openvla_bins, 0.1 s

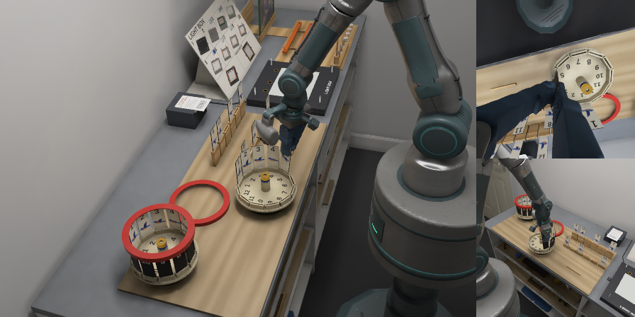R 143 -25 1557, -3 73 68, -76 42 -50, 2. Base. Camera 1175, -7 -75 -65

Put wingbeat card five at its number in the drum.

129 129 129 128 128 128 0 128 128 128
